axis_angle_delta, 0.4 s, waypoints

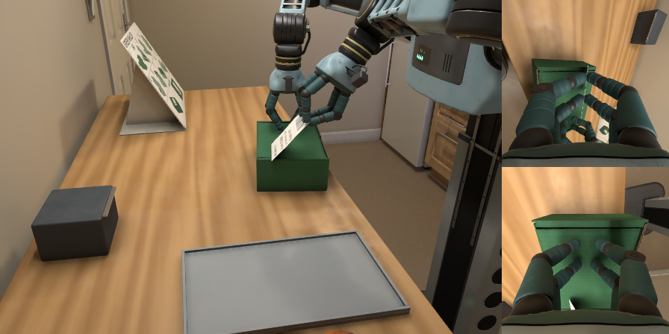R 419 -106 971, 2 -1 -100, -98 17 -3, 18, tips 19 -14 131, 19 20 132, -19 16 131, -19 -13 131. L 417 75 1047, 58 0 -81, 81 2 58, 0, tips 19 9 128, 19 -6 127, -19 -9 127, -19 5 127. Base. Camera 649 832 1322, -13 -89 -44, -99 16 -2

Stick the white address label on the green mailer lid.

right position: 4.4 -2.3 2.4; rotation: 0.21 -0.98 0.02 0.7; gripper: 1.0; thumb: 0.0 0.0 -0.1; index: 0.0 -0.7 0.0; middle: 0.0 -0.2 0.0; ring: 0.0 -0.1 0.0
left position: 1.7 -6.6 -0.4; rotation: 0.04 -0.57 0.82 4.3; gripper: 1.2; thumb: 0.0 0.6 0.3; index: 0.0 -1.0 0.4; middle: 0.0 -0.7 0.4; ring: 0.0 1.0 0.4
base: 0.0 0.0 0.0
